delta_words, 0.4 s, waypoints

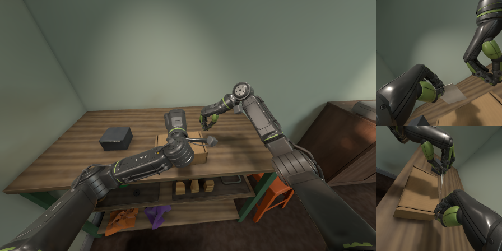R 86 374 472, -10 99 1, -97 -10 22, 0, tips 15 43 124, 21 53 125, 4 49 125, -13 51 122, -27 53 109. L -39 316 439, -11 67 73, 9 74 -67, 0, tips 15 -41 123, 21 -50 125, 5 -54 124, -12 -47 121, -28 -50 110. Base. Head 0 37. Camera 511, 0 61 79, 100 0 0

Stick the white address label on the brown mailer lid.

R right 0t500503499i500498499m500499500r500499500l500500500 L left 2 down 6 near 4 cw 1t502488496i499511495m500505497r500501499 B500500500
